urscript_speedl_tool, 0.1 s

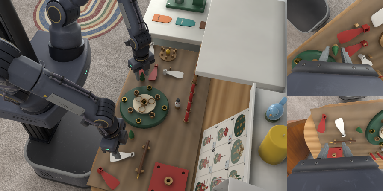R -108 949 462, 13 99 -4, 25 0 97, 44. L -35 1059 888, 0 100 0, 82 0 58, 39. Base. Camera 1106, -2 81 59, 100 3 0

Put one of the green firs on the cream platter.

speedl(in_tool([0.000, 0.000, 0.000, 0.00, 0.00, 0.00]), a=5) # right
rq_move(153) # right
speedl(in_tool([0.003, -0.003, 0.044, 0.00, 0.00, 0.00]), a=5) # left
rq_move(166) # left
set_base([0.000, 0.000, 0.00])
